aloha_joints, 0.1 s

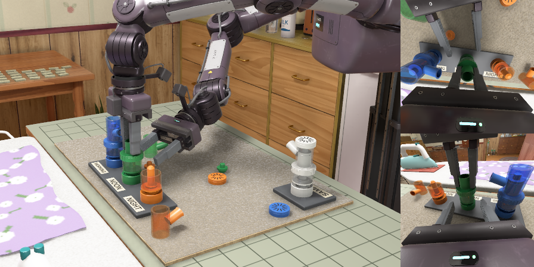R joints 68 5 -108 73 15 -30 -99, 611 209 924, 73 62 -29, 64 -76 0, 58. L joints 102 16 -126 46 -74 30 144, 648 240 959, 0 0 -100, -40 91 1, 25. Torso joints 745. Base. Camera 670 1282 1371, -15 -93 -35, -99 16 1
[1.779, 0.288, -2.197, 0.806, -1.286, 0.526, 2.519, 0.23, 1.178, 0.090, -1.883, 1.271, 0.258, -0.530, -1.724, 0.53, 0.745, 0.000, 0.000, 0.000]

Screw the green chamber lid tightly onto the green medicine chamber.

[1.774, 0.286, -2.199, 0.801, -1.283, 0.529, 2.517, 0.18, 1.178, 0.088, -1.882, 1.270, 0.257, -0.530, -1.724, 0.53, 0.745, 0.000, 0.000, 0.000]
